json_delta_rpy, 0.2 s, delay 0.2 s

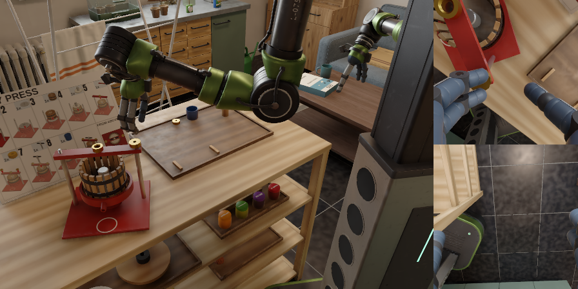R 594 -223 144, 5 2 -100, 52 -85 1, 126, tips 0 -75 146, 12 74 147, -12 74 147. L 247 564 245, 4 10 -99, 91 -42 0, 38, tips 0 28 145, 12 -27 147, -12 -27 146. Base. Camera -570 470 718, 82 -12 -56, -15 -99 0

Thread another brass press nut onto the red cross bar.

{"left": {"position": {"x": 52.9, "y": -15.3, "z": -6.7}, "rotation": {"roll": 2.2, "pitch": -3.9, "yaw": -2.5}}}
